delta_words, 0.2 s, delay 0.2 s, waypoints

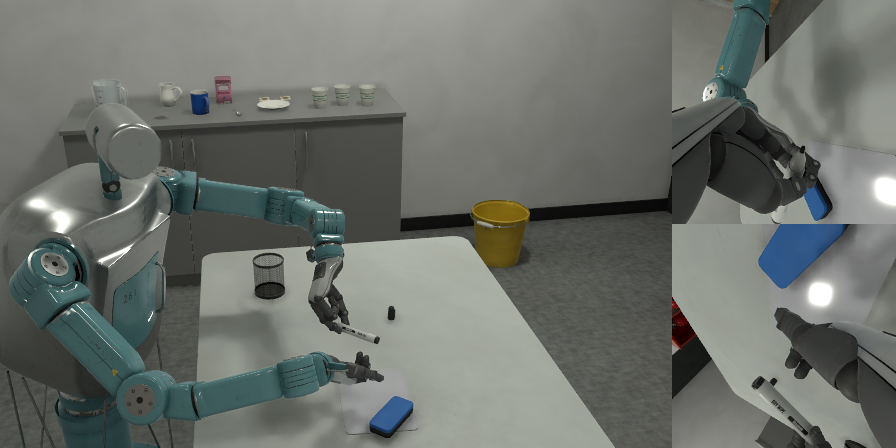R 46 848 1320, 48 -29 83, 16 96 25, 0, tips 64 95 80, 23 81 105, 5 84 111. L 1 842 1378, 48 83 -27, 51 -1 86, 4, tips 15 -33 124, 16 -61 124, 7 -45 63. Camera 1724, 0 40 91, 100 1 0

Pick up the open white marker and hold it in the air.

R right 0t500501500i500500500m500500500 L left 4 up 2 near 4 tipaway 0 close 4t500494498i501507498m500500500
